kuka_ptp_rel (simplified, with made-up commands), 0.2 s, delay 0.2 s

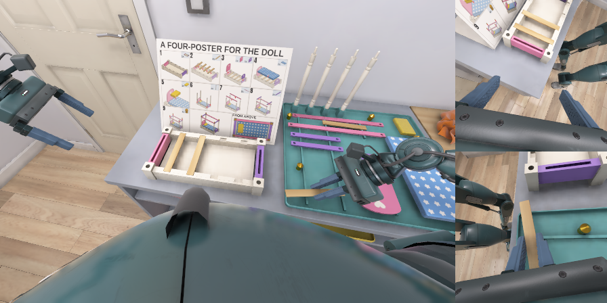R joints 82 100 -113 128 -67 46 -75, 270 -281 51, 9 62 -78, 99 -14 1, 19. L joints 94 64 -96 81 -53 82 98, 485 311 172, -6 -57 -82, -99 11 0, 107. Torso joints 391. Base. Head -9 52. Camera 104 -12 492, 61 -10 -79, -16 -99 0

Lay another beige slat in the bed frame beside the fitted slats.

R: PTP_REL {A1 0.86, A2 -7.84, A3 2.33, A4 -1.01, A5 0.76, A6 3.24, A7 0.58}
R: GRIP(0.0)
